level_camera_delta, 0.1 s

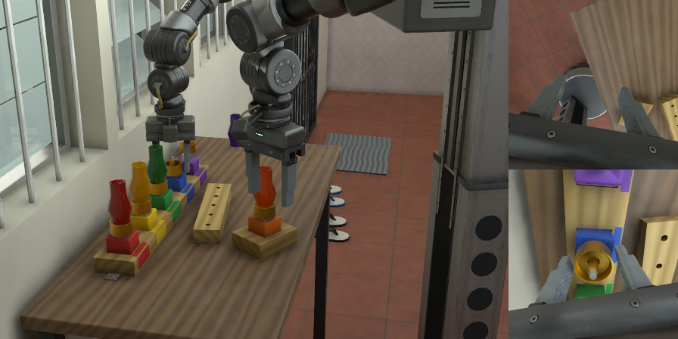R -197 626 1596, 0 100 0, 100 0 7, 55. L 24 480 1109, 0 100 0, -70 0 71, 67. Base. Camera 1511, 0 37 93, 100 1 0

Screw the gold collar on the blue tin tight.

R500500500500443500481 L500500500 B500500500
